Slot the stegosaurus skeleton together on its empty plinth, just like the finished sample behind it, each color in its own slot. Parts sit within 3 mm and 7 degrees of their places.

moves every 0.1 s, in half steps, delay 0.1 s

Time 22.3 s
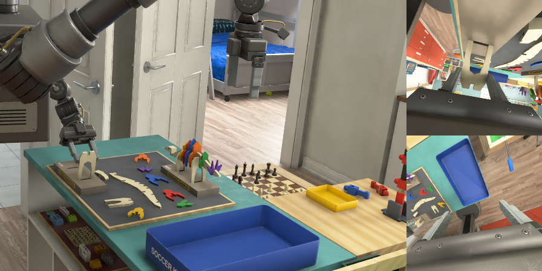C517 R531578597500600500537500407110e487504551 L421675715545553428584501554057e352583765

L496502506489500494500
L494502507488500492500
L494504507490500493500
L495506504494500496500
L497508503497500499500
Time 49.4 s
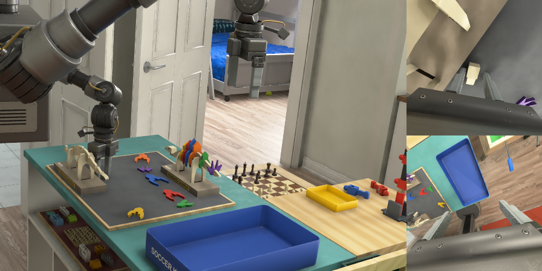C517 R531578597500600500537500407110e487504551 L430697738500600500556500583028e378605759

hold
hold
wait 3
L500494500
L501486502497506499500
L499476507495528498500
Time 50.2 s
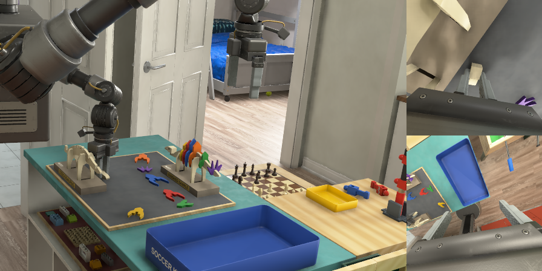C517 R531578597500600500537500407110e487504551 L430696738500600500557500582021e378604759

L495472513492552497500
L494474520490568493500
L490482522488574492500
L487486525487578491500
L484484527489578490500
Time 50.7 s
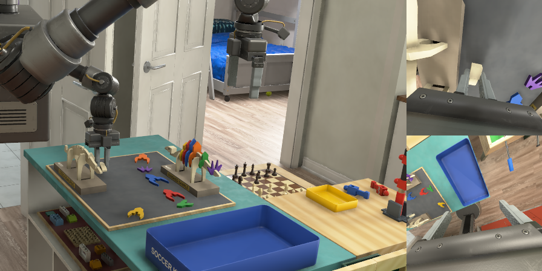C517 R531578597500600500537500407110e487504551 L428690742502599490593502538021e372598762

L478480530489580490500
L472474530491578489500
L468470532491580489500
L466466533491580489500
L464466532491578489500
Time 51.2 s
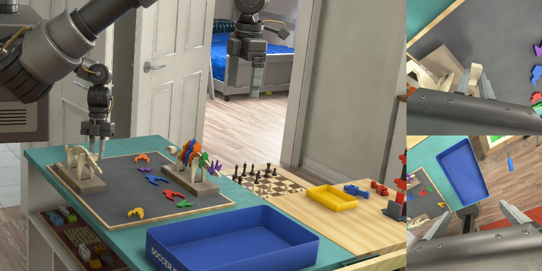C517 R531578597500600500537500407110e487504551 L421684750501598479595493469021e366591764

L460466529491578489500
L459470525491578491500
L461472520491578491500e496474506
L461476515490580492500e502472505
L464480512490580492500e507470506
